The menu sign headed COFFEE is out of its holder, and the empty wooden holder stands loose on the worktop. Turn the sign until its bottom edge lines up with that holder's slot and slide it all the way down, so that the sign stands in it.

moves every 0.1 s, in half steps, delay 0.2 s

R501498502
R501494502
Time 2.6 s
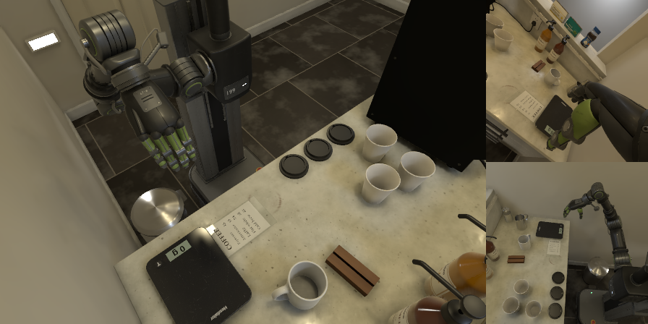C553 R460610347500600500560500420084t516498613i525600610m507602614r489602610l471598591e409623402

R501482502e500484500
R502464503e500466500
R502448503e500450500
R502438503e504442499
R501442502e503446500
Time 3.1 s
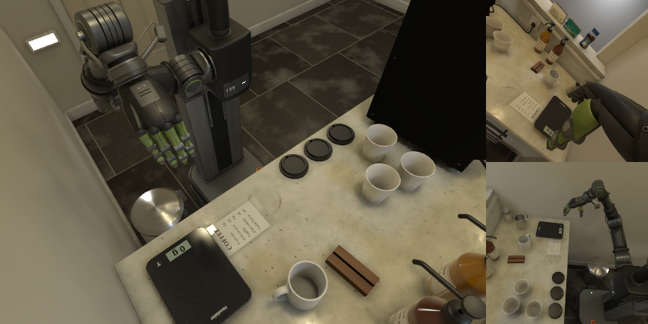C553 R460606347500600500560500420084t516498613i525600610m507602614r489602610l471598591e410620402

R501450502e500452500
R501454502e498456501
R501454502e500456500
R501460502e497462500
R502474503e493472501
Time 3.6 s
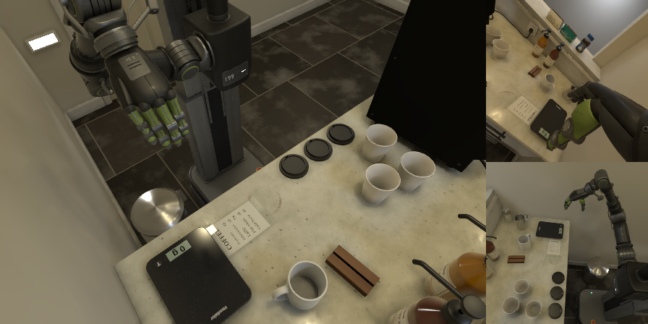C553 R460593347500600500560500420084t516498613i525600610m507602614r489602610l471598591e410608402

Re493488501
R501498502
hold
hold
hold
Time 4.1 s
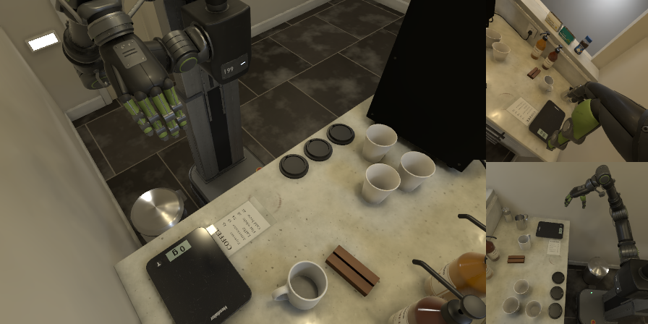C553 R460589347500600500560500420084t516498613i525600610m507602614r489602610l471598591e409602402

R517512489502492509500t500503500i500498501m500497500r500498501l500498501
R534530472505484519500t500508500i500493502m500492500r500492501l501495503
R553556454509474528500t500512500i500490503m500488500r500489501l501492504
R564572445509468531500t500511500i500491502m500488500r500488500
R564586445506466528500t500511500i500491502m500488500r500489500l501492503
R556592452502468522500t500511500i500490502m500488500r500488500l500491503
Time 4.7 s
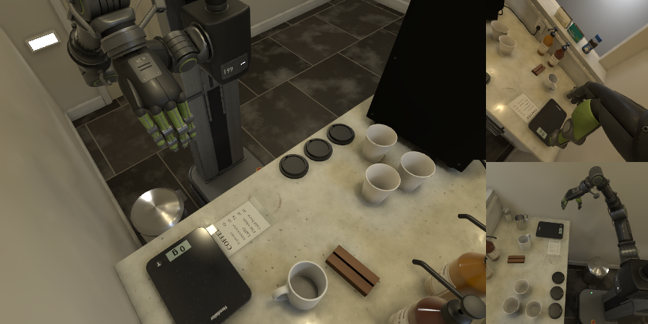C553 R464592344492600502565506424078t516503614i525596611m506597614r489596611l471594593e414599400

R548600461497468512500t500510500i500492501m500488500r500487500l500491503
R542602465495470506500t500509500i500490501m500488500r500488500l500493502
R537606469493474501500t500509500i500490501m500488500r500489500l500493502e495540484
R532608473490476500500t500510500i500491500m500495500r500495500l501491502e491546485
R528610478489476499500t500510500i500490500m500495500r500496500l500491501e484542492
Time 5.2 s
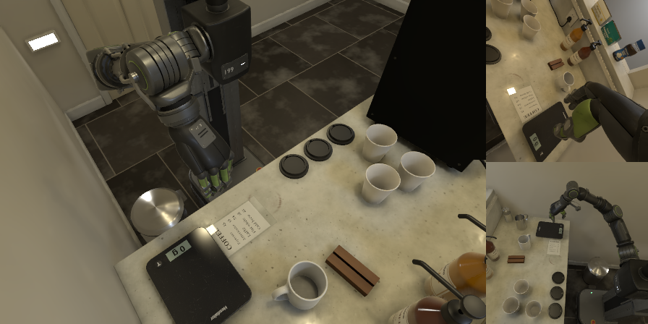C553 R478617331473596499581523446043t516520614i525581614m506577614r489576611l472581598e422600394

R525610480488478497500t501508498i500498500m500497499r500498500e484538495
R524614482489480496500t500501500i500502500m500497500l500501500e485538497
R521614484489482496500t500502500i500498500m500499500l500499500
R519616485489482496500t501508498m500498500
R517612487486484495500t502522491i499489498m500495498
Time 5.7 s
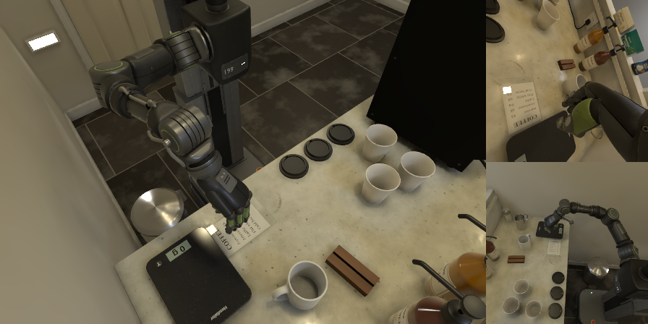C553 R485644324475596486590519461022t517532613i525572614m506568614r489569611l472571599e420609392

R515598491489486496500t500499500i500499500m500501500
R511578494492490496500t499493502i500501500m500502500
R508550497495494496500m500503501
R504530499496496498500i500501500
R503512500
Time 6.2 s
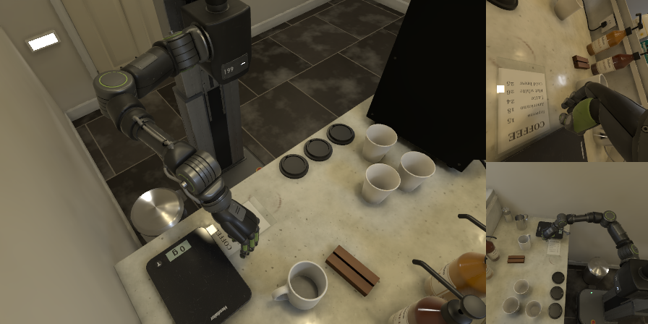C553 R489669321479595476595513472014t517538611i525568613m506567614r489569611l472570599e420615391

hold
hold
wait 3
R501494504
hold
hold
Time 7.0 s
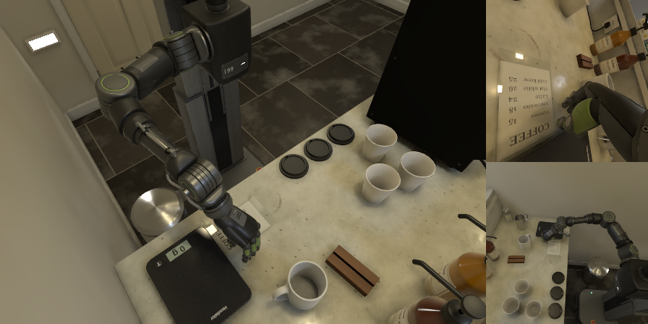C553 R489673320481595474596512473020t516532613i525568613m506568614r489569611l472570599e420616391

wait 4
R501506502
R503514500498502501500
R502520499
R502520499
R500516500
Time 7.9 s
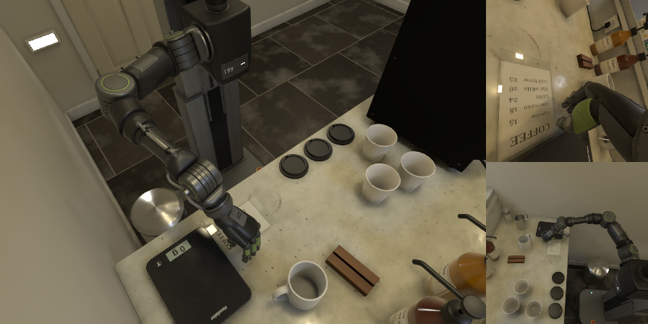C553 R489674320480594474595512473020t516532613i525568613m506568614r489569611l472570599e420617390

R498510504
R492504516500498500500
R484500528500496500500
R471500545500494500500
R463500557500492500500
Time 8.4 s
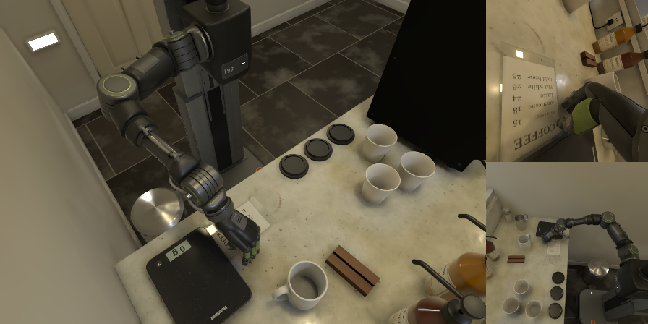C553 R489678320480594473595512473020t516532613i525568613m506568614r489569611l472570599e420617391

R460500563500490500500
R460500563500490500500
R460500563501492502500
R461500561501492502500i501499500
R468500550501492502500
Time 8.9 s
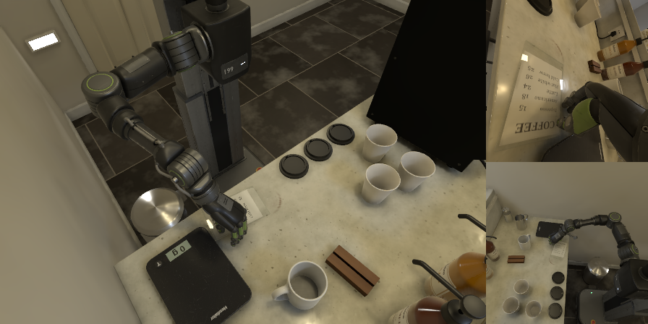C553 R481678333483594472597512479020t516532613i525569613m506568614r489569611l472570599e407622399

R477500536
R489500519
hold
Ri500500499
hold
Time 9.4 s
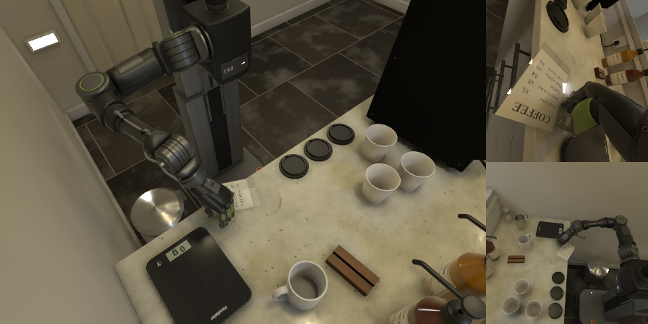C553 R474678343484594471598512483020t516532613i525568613m506568614r489569611l472570599e398628408

R501500502
Ri499499500
Ri499497500
R501500502i499495499
Ri499496499
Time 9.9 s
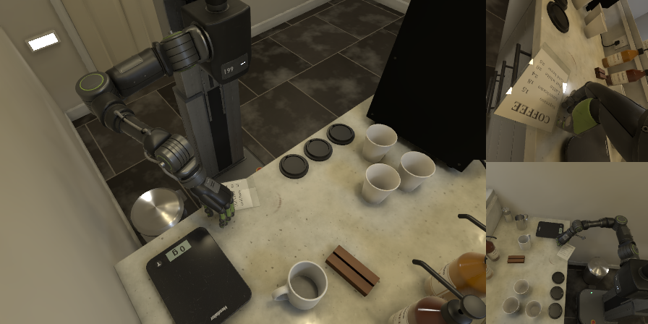C553 R474678343483594471598512483020t516532613i525567613m506568614r489569611l472570599e398628408

Ri500501501
hold
hold
Ri501504500
R503496500t500498500i501506501m500501500r500501500l500502500
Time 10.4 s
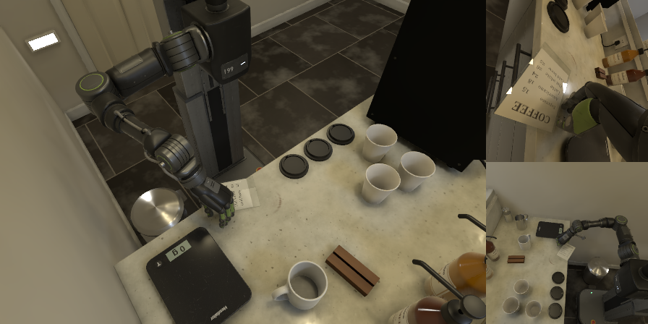C553 R474678343483594471598512483019t516532613i524566613m506568614r489569611l472570599e398628408

R502488503i501506501
R505482506488500491500t500499500
R507478509473502478500i500502500m500501500r500501500
R509480511460502465500i500499500l501499500e461538571
R511482511457502457500
R514486515457502455500
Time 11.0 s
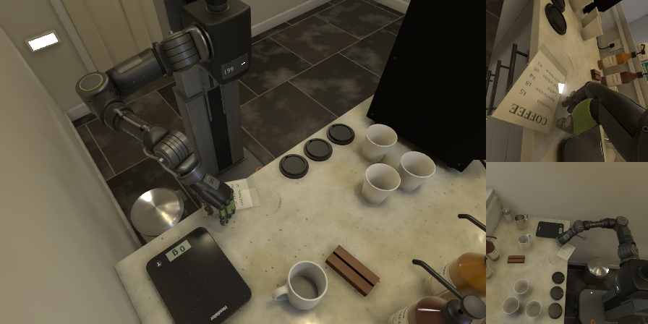C553 R475676344489593465598505482024t516530613i525571614m506569614r489570611l472572599e396631412

R519486515459500453500l500501500
R519488518462500454500l500501500
R516490521467500457500
R513490523472500461500
R508492524479500466500
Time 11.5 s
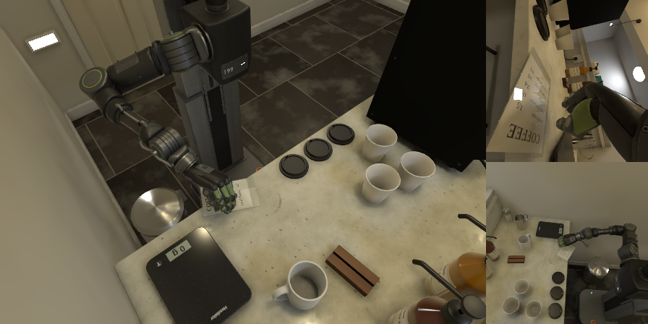C553 R479671346520574435592464487023t516530613i525570614m506570614r489570611l472572599e390639429

R504494528484502467500
R497496535486502465500
R482498549488504461500
R466500564488504459500
R452506575491506456500
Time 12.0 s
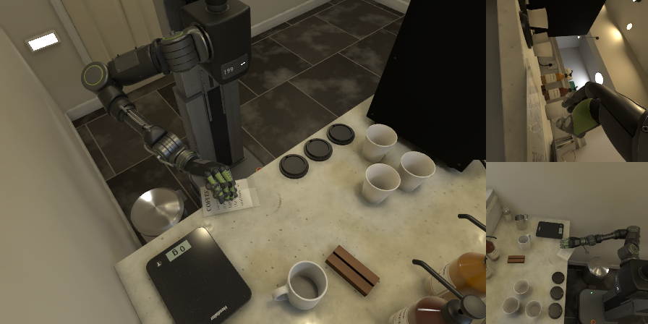C553 R480669352538552423577436494023t516530613i525570614m506570614r489570611l472572599e388639437

R442514582495508454500
R443526580497512454500
R451538568500514454500
R470548546504516456500e508540494
R490552520505516461500e513558475
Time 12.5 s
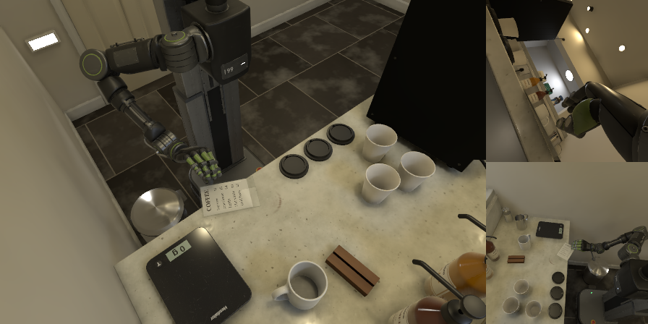C553 R469671369548531418548413495023t516530613i525570614m506570614r489570611l472572599e386634448

R506544495506518465500
R514532476507520470500
R517516464506516475500
R520506457505510484500
R517500459503506490500e512524473
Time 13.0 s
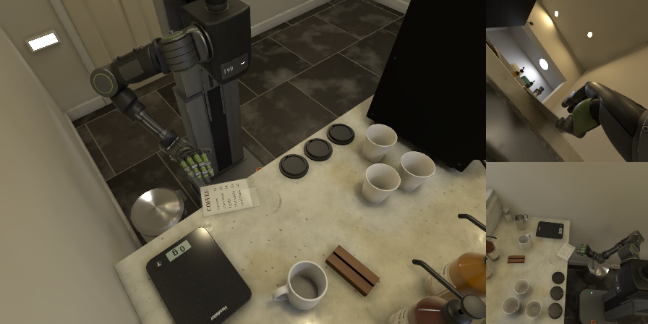C553 R465681374543519412516402487023t516530613i525570614m506570614r489570611l472572599e390647445

R513498467e506510468
R507498480e500500474
hold
hold
hold
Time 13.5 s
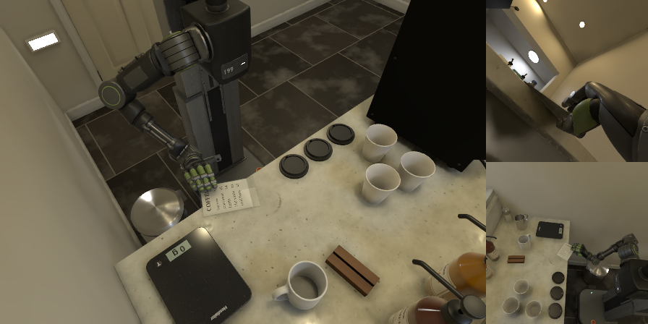C553 R468682365540517410507401485023t516530613i525570614m506570614r489570611l472572599e393654440

Rt500504500i500495499m500495500r500495500l500497500
hold
Rt500504500m500495500r500495500
Rt500504500i499500500m500495500r500494500
Rt500504500i500501500m500495500r500495500
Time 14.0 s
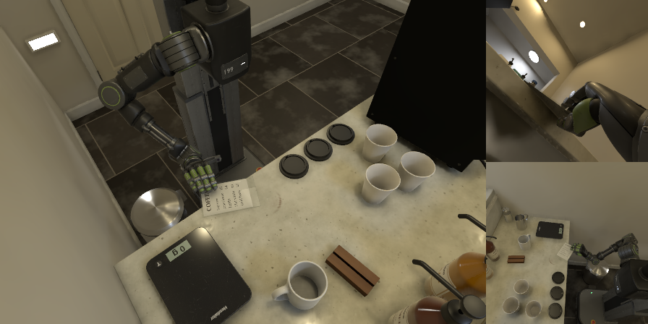C553 R468682365540517410507401484016t516533613i525565613m506566614r489566611l472569599e393654440

Rt500504500i500504501m500495500r500494500l500502500
Rt500504500i500505501m500494500r500494500l500504500
Rt500504500i500505501m500495500r500494500l500504500
Rt500505500m500494500r500495500
Rt500503500i500499500m500499499r500500499
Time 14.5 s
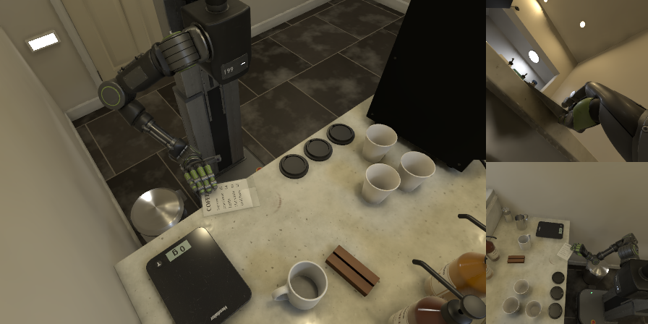C553 R468682365540517410507401484010t516538613i525570614m507559615r489559612l472572599e393654440

Rt502513495i499493499m500496498
Rt504526487i499486498m499493496r500502499l500499500
Rt506533480i499483496m499490495r500498499l500498500
Rt505528483m499488494r500494498
R503500500t505528484i499489496m499483492l500501500
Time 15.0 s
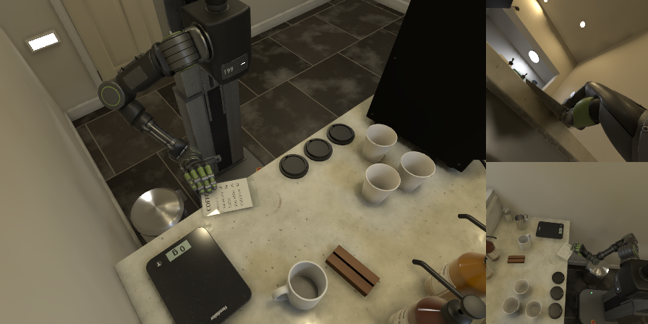C553 R468682365540517410507401485000t516544612i524562612m507559615r489559611l472572599e393654440

Rr500493498
Rt505529484i499490497
Rt506530484i499491497m500484493l500499500
R502500499
R503496498
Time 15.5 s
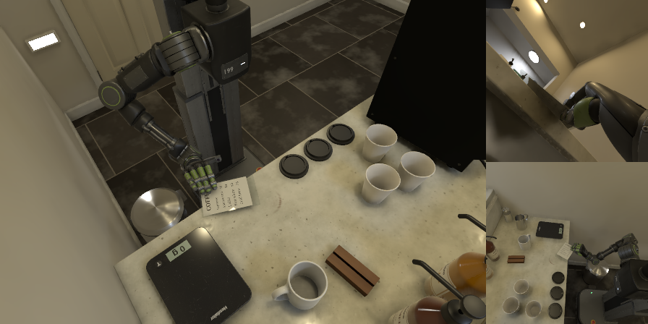C553 R468682365540517410507401485000t515545612i524560612m505559615r489557611l472573599e393654440

R508476497498498504500
R514452495493492508500
R526424485485484517500e482452476
R539408475474474525500t506528484i499488496m500484492l500501500e483444465
R553404464466468531500e491448452
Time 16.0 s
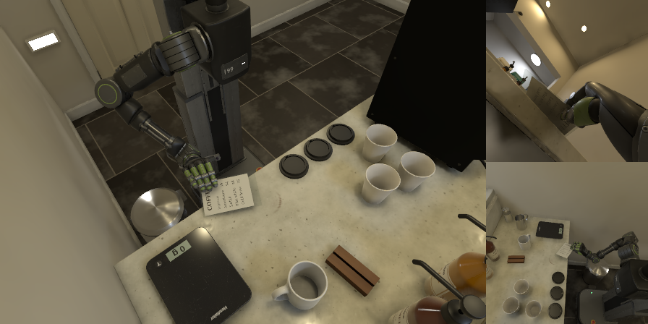C553 R470676364542516411511401488000t516546612i524562612m505558615r489556611l472572599e392651438

R563416457463468534500
R571428448461470535500
R579434442461470538500
R588442437461472538500
R591450435463476537500
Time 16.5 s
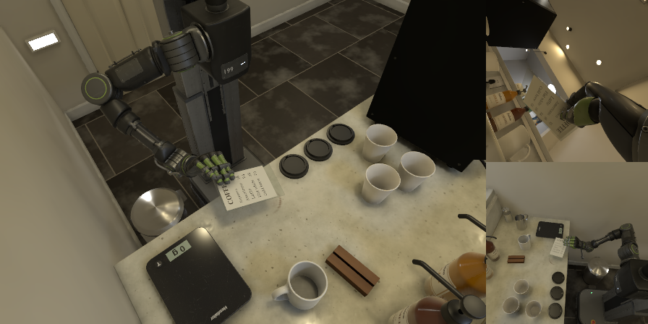C553 R484656354561505421536409522000t516546612i523562612m506558615r489555611l472573599e391640426

R594458435461480535500
R595464434464484535500t504527485i500486496
R597468433464488535500
R597470433465490537500
R600474433467494538500
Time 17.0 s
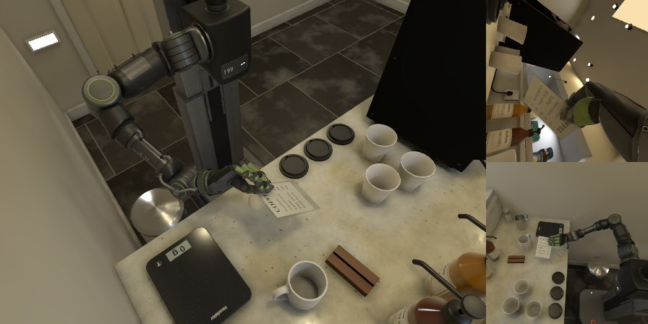C553 R506645339573503432553436555000t516546612i524562613m506558615r489555611l472573599e404625401

R601478435468496540500
R601486435469498544500
R601490435468500547500
R596498438469502552500t505528484i499488496m499483491r500497499
R585504447471504550500
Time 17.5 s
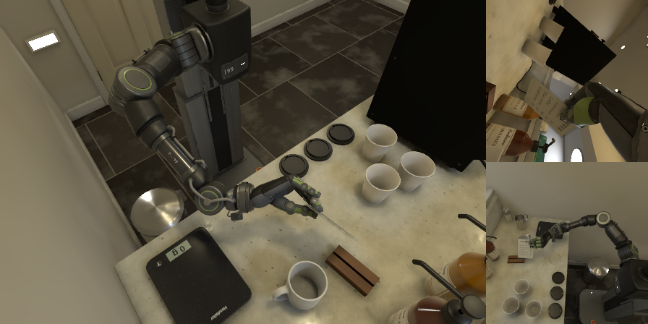C553 R531640322575510435565473571000t516545612i524561612m506558615r489555611l472573599e431611387

R565506460476504544500
R542506473483504533500
R517502487490504520500
hold
hold
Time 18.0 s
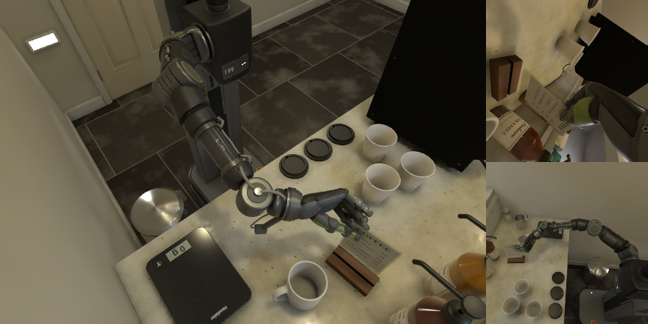C553 R548642312569522431569511572000t516544613i524560612m507557615r489555611l472573599e458607387

R498498501
hold
hold
hold
hold
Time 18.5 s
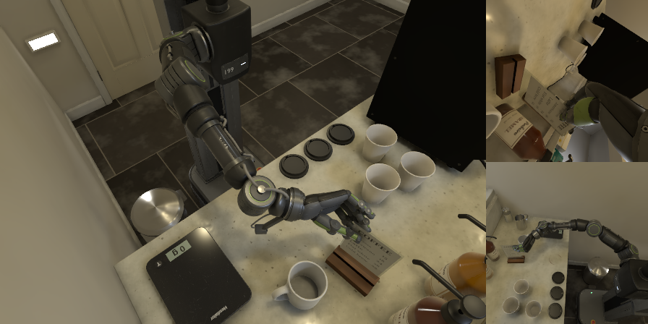C553 R548642311568523430569513571000t516544612i524560612m507557615r489555611l472573599e460606387

hold
R498494504
Ri500491497
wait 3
Rt506529484r499498499l500499500
hold
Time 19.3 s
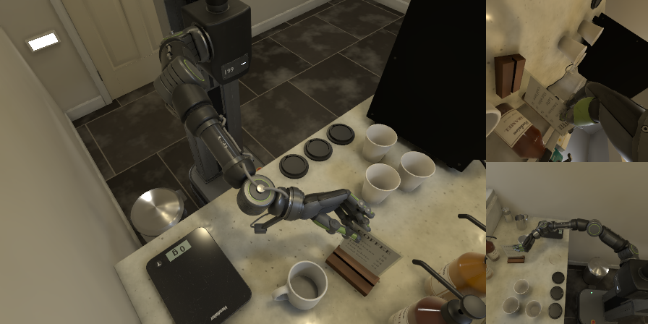C553 R548642311568523430569513571000t516544613i525560612m507557615r489555611l472573599e460606387

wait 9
R501498504
hold
hold
hold
R495510506492504496500
R489522509485508494500
R489520509487508493500
Re476508496
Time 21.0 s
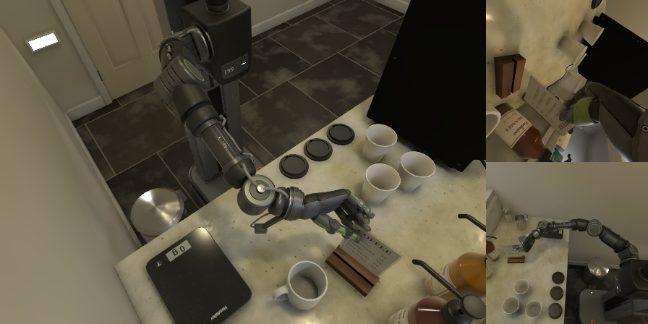C553 R548642312567521429570513570000t517544613i525560612m507557615r488555610l472572599e459606387

hold
hold
hold
hold
R498498504500500503500
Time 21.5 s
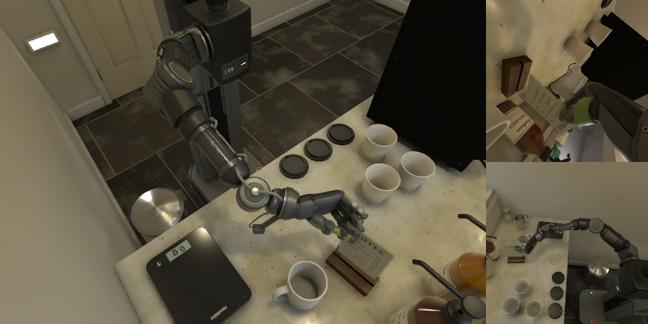C553 R546645312565515426573515567000t517544613i525560612m507557615r488555610l472572599e454607386

hold
hold
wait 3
R500498503
R501502504
R501504504
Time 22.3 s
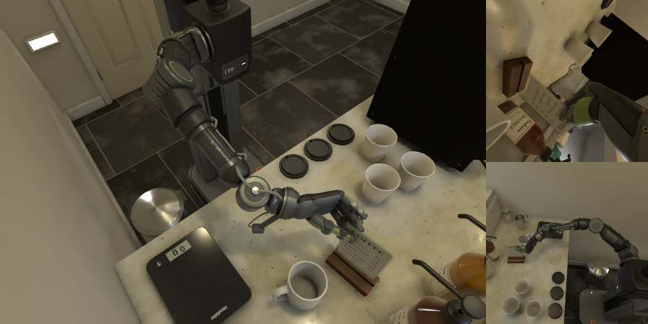C553 R546645313565516426572516567000t517544613i525560612m507557615r488555610l472572599e454606386

R502506506
R504508502501498502500
R506510501502498503500
R506510498504498505500
R504508499504500505500
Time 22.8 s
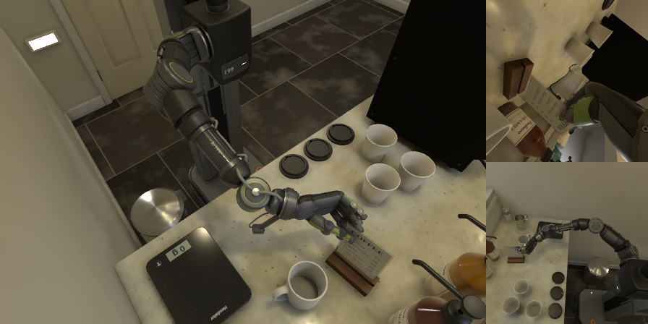C553 R546647313565516426572516567000t517544613i525560612m507557615r488555610l472572599e454607386

R502506499
R500508503
R500510503
hold
hold
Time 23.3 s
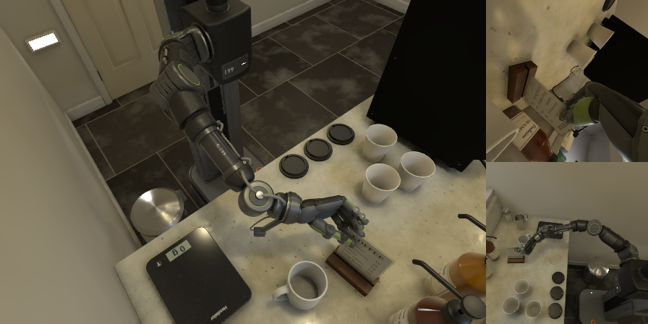C553 R547650312565520427571516568000t517544613i525560612m507557615r488555610l472572599e457608386

R501502504t505526486i499492497m498487493
R501502502t502513495i500496499m499493497r500499500
R501500502t500499500i500501500m499500500r500501500
Rm499501500l500501500
R500498503t500499500i500502501m500502500r500502500l500502500
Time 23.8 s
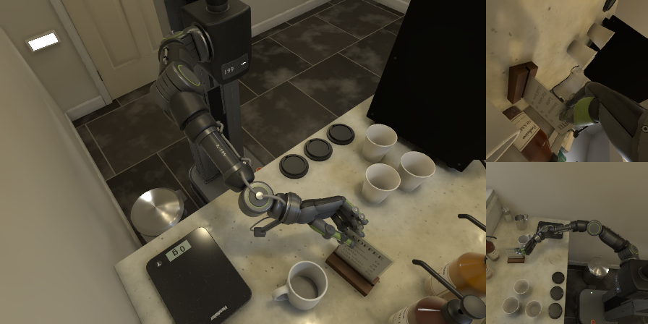C553 R547650312565519427572516568000t517544613i525560612m508557615r488555610l472572599e457609386

R500496503t500499499i500504501m500503500r500503500l500503500
R498494504t500498499i500506501m500504500r500505500l500504499
R496492508t500489499i500509501m500512500r500509500l500506499
R488488517t500484500i500512501r500512501l500510498
R478482527t500483501i500514501m499513499r500516501l500514496
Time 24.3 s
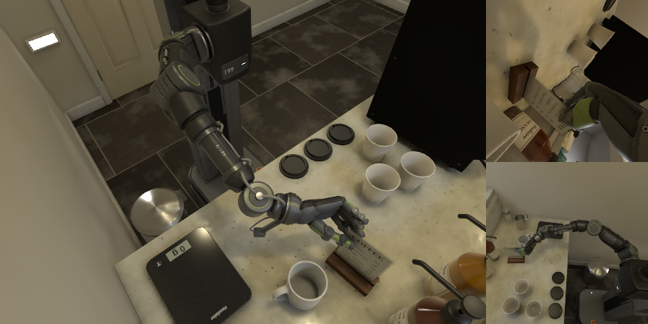C553 R547650312565520427571516568005t517541613i525564613m507560615r488558610l472575599e457608386

R465474540m499511499r501513501l500510497
R457468549r501509500l500506498
R453464554m500504500
R454462555r500502500l500501500e424466523
R457460556l500498501e428470528
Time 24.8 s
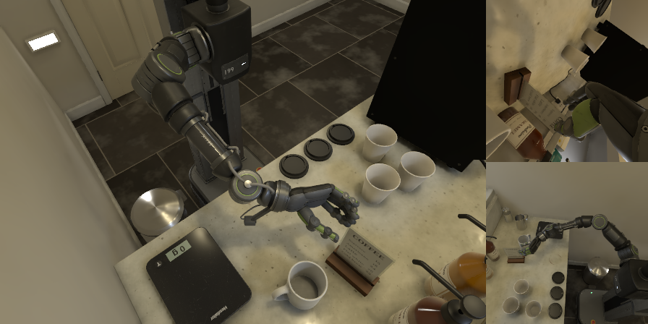C553 R541646318565520427572516568038t517523613i525578614m506577614r489576611l472587596e446601388

R459460555l500497501e433472531
R466468544l500496501e451478528
R476476531l500496501e466484521
R489486516l500496501e484492512
R498494507l500498501e495496504
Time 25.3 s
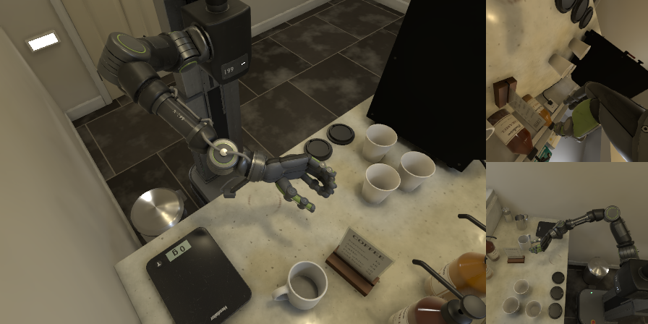C553 R530637331565519427572516568040t517522613i525578614m507578614r489578611l472585596e430594394

Rl500498501e500498500
Rl500497501
hold
hold
hold
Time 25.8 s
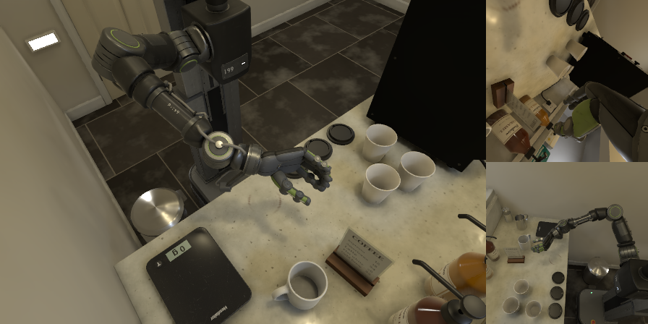C553 R529635333565520427572516568040t517522613i525578614m507578614r489578611l472581598e428593396

hold
hold
hold
hold
hold
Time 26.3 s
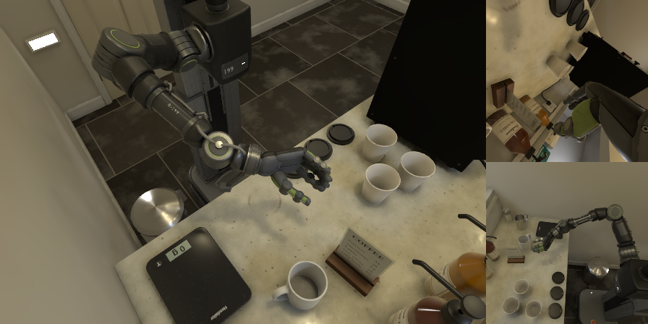C553 R529635333565520427572516568040t517522613i525578614m507578614r489578611l472579598e428593396

hold
hold
hold
hold
hold
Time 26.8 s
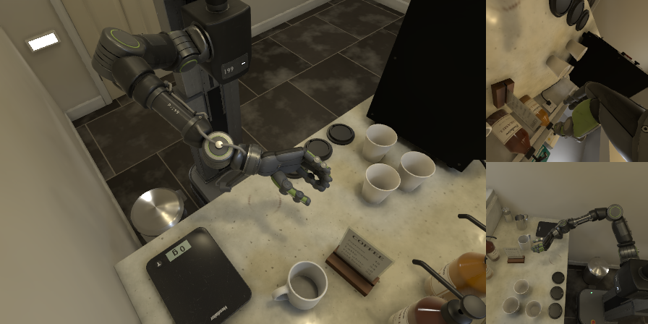C553 R529635333565520427572516568040t517522613i525578614m507578614r489578611l472579598e428593396

hold
hold
hold
hold
hold
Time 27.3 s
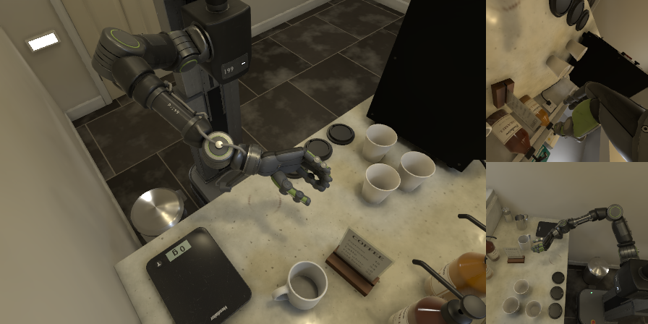C553 R529635333565520427572516568040t517522613i525578614m507578614r489578611l472579598e428593396

hold
hold
hold
hold
hold
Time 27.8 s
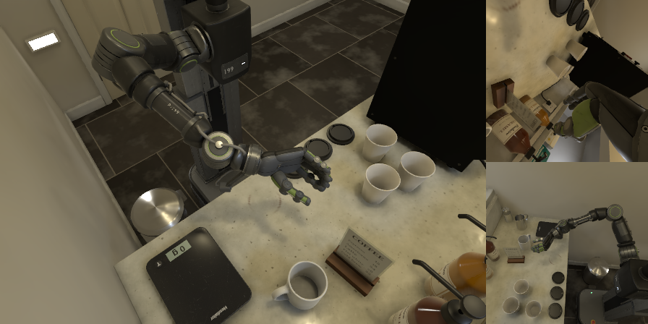C553 R529635333565520427572516568040t517522613i525578614m507578614r489578611l472579598e428593396

done
